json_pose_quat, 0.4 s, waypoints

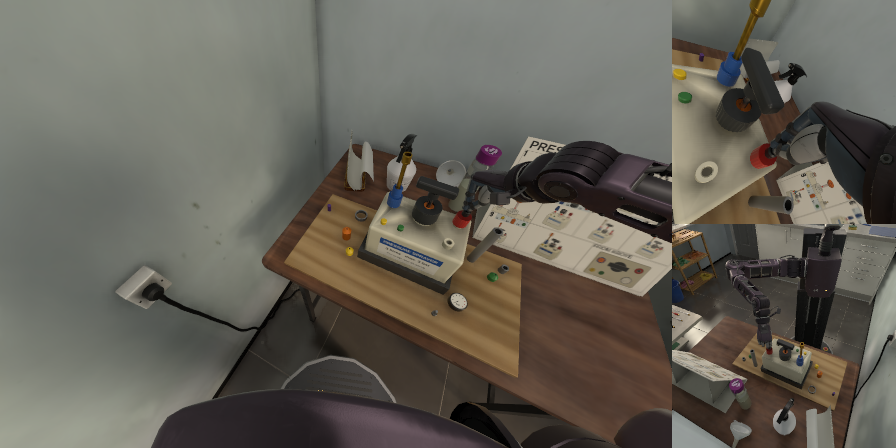R 486 -241 222, 1 0 -100, 96 26 1, 0, tips 13 37 104, 20 40 105, 5 40 104, -8 34 51, -18 34 46. Base. Camera 119 8 602, 59 7 -80, 12 -99 0
{"arm": {"position": [0.486, -0.241, 0.222], "rotation": [0.003, 0.606, 0.795, 0.001], "gripper": 0.000, "thumb": [0.013, 0.037, 0.104], "index": [0.020, 0.040, 0.105], "middle": [0.005, 0.040, 0.104], "ring": [-0.008, 0.034, 0.051], "little": [-0.018, 0.034, 0.046]}, "base": [0.000, 0.000, 0.000]}

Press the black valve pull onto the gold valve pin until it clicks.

{"arm": {"position": [0.485, -0.242, 0.210], "rotation": [0.000, 0.607, 0.795, -0.002], "thumb": [0.014, 0.048, 0.100], "index": [0.018, 0.035, 0.103], "middle": [0.004, 0.035, 0.102], "ring": [-0.008, 0.036, 0.048], "little": [-0.018, 0.034, 0.044]}}
